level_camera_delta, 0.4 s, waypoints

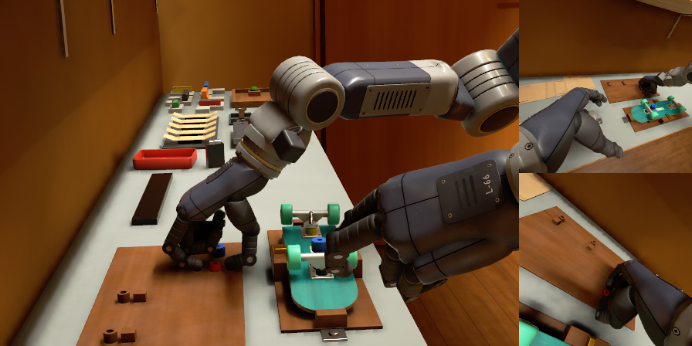R -64 335 817, 0 100 0, -100 0 -3, 13, tips 17 27 106, 17 67 107, 7 43 74, -10 40 66, -22 39 59. L 111 210 540, -3 71 71, 100 0 4, 92, tips 15 7 124, 24 -100 125, 7 -100 126, -10 -40 66, -22 -39 59. Base. Camera 331, -1 26 97, 100 3 0

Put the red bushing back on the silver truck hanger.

R500501500500500500493t500505500i500494501m500501499r500500500l500500500 L500500500500500500501t500500500i500500500r500500500l500500500 B500500500
